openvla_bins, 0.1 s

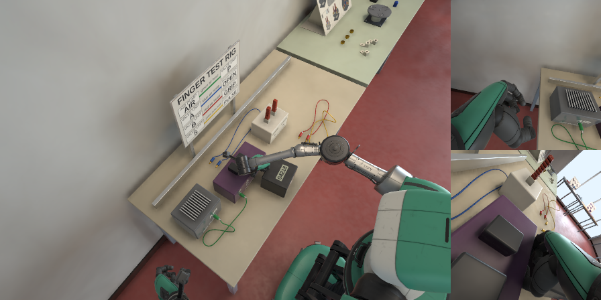R 146 96 1249, 14 59 80, 61 -69 40, 8, tips 15 31 106, 18 64 107, 6 43 72, -10 40 64, -21 39 58. L -151 379 880, 26 -11 96, 96 7 -25, 12, tips 17 -28 106, 18 -66 108, 7 -44 74, -10 -40 66, -21 -39 60. Base. Camera 1185, -5 -53 -85

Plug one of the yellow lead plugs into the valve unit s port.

127 127 129 128 128 128 6 128 127 129 128 129 129 128 128 127 128 128 127 128 128 128 128 128 128 128 128 128 32 128 128 128 128 128 128 128 128 128 128 128 128 128 128 128 128 128 128
